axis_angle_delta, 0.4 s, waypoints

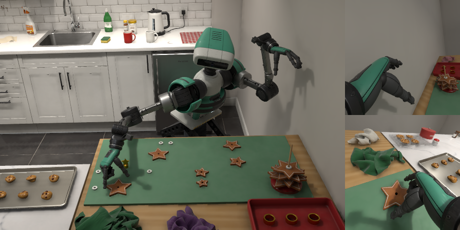R 248 -819 47, 42 -3 -91, -7 -100 0, 72, tips 15 -12 123, 15 106 124, 6 43 74, -10 40 66, -22 39 60. L 546 4 391, 51 -38 -77, -84 -6 -53, 96, tips 15 12 123, 21 -106 124, 4 -106 125, -12 -107 122, -28 -104 102. Base. Camera 1372 -1542 1093, -63 60 -49, 70 71 -3

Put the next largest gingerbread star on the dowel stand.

right position: 0.0 -0.3 -2.6; thumb: 0.0 0.0 0.0; index: 0.0 0.0 0.0; middle: 0.0 0.0 0.0; ring: 0.0 0.0 0.0; little: 0.0 0.1 -0.1
left thumb: 0.0 0.0 0.0
base: 0.0 0.0 0.0
